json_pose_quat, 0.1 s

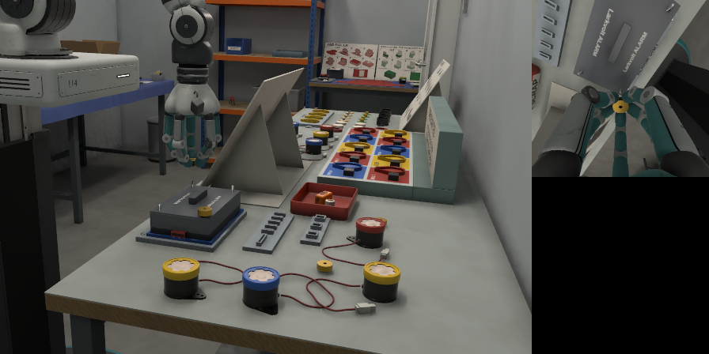R 370 32 913, 0 0 -100, -89 45 0, 19, tips 0 -17 146, 17 -6 146, 11 14 146, -10 15 145, -16 -5 146. Base. Camera 758 -904 1168, -24 93 -28, 97 26 4
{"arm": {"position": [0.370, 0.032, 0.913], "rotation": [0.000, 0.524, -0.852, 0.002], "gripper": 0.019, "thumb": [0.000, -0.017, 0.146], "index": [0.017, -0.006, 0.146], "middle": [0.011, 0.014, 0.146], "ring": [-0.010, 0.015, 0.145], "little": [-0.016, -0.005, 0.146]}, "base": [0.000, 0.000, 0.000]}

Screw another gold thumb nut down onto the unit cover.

{"arm": {"position": [0.370, 0.032, 0.898], "gripper": 0.004, "thumb": [0.000, -0.009, 0.141], "index": [0.004, -0.001, 0.138], "middle": [0.002, 0.003, 0.138], "ring": [-0.003, 0.004, 0.139], "little": [-0.003, 0.000, 0.138]}}
